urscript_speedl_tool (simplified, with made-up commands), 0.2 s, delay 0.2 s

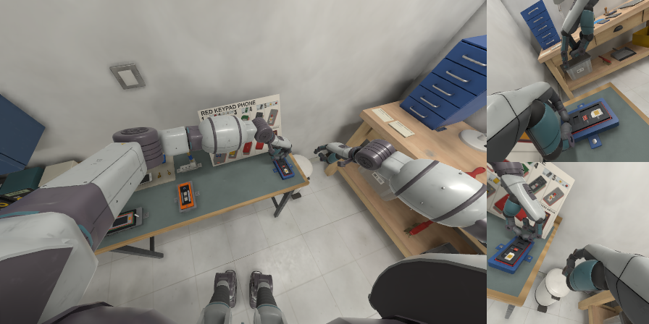R 403 663 436, 0 100 -1, -14 1 99, 0, tips 44 96 117, 40 136 150, 7 50 80. L 193 715 506, 3 100 -9, -91 -1 -41, 0, tips 24 -45 133, 27 -70 136, 9 -54 88. Base. Head 2 56. Camera 758, 0 83 56, 100 0 0

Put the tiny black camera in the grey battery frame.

right: speedl(in_tool([0.000, 0.000, 0.000, 0.00, 0.00, 0.00]), a=5)
right: rq_move(254)
right: set_thumb([0.000, 0.000, 0.000])
right: set_index([0.000, 0.000, 0.000])
right: set_middle([0.000, 0.000, 0.000])
left: speedl(in_tool([0.000, 0.000, 0.000, 0.00, 0.00, 0.00]), a=5)
left: rq_move(254)
left: set_thumb([0.000, 0.000, 0.000])
left: set_index([0.000, 0.000, 0.000])
left: set_middle([0.000, 0.000, 0.000])
set_base([0.000, 0.000, 0.00])
set_head([0.00, 0.00])
